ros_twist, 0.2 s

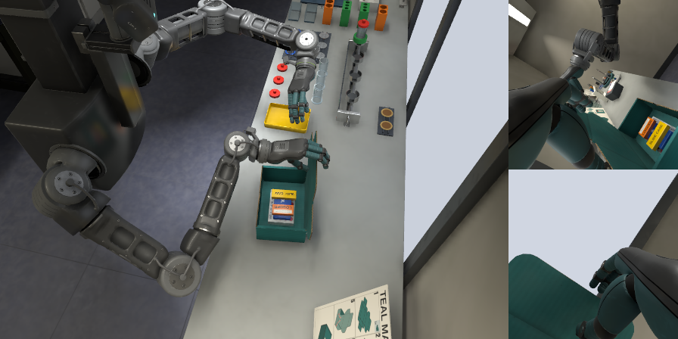R 588 35 301, 71 4 -71, 71 6 71, 54, tips 15 13 124, 21 81 126, 4 82 125, -13 82 122. L 529 240 271, 25 -51 -82, 29 85 -44, 96, tips 15 12 123, 21 -106 124, 4 -106 125, -13 -106 122. Base. Camera 556 -632 1178, -12 57 -81, 98 17 -2

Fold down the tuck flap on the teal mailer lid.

right_twist: {linear: {x: 0.016, y: -0.004, z: -0.099}, angular: {x: 0.07, y: -0.68, z: -0.01}}
right_gripper: {position: 0.054}
right_thumb: {thumb_x: 0.000, thumb_y: 0.000, thumb_z: 0.000}
right_index: {index_x: 0.000, index_y: 0.000, index_z: 0.000}
right_middle: {middle_x: 0.000, middle_y: 0.000, middle_z: 0.000}
right_ring: {ring_x: 0.000, ring_y: 0.000, ring_z: 0.000}
left_twist: {linear: {x: 0.000, y: 0.000, z: 0.000}, angular: {x: 0.00, y: 0.00, z: 0.00}}
left_gripper: {position: 0.096}
left_thumb: {thumb_x: 0.000, thumb_y: 0.000, thumb_z: 0.000}
left_index: {index_x: 0.000, index_y: 0.000, index_z: 0.000}
left_middle: {middle_x: 0.000, middle_y: 0.000, middle_z: 0.000}
left_ring: {ring_x: 0.000, ring_y: 0.000, ring_z: 0.000}
cmd_vel: {linear: {x: 0.000, y: 0.000}, angular: {z: 0.00}}
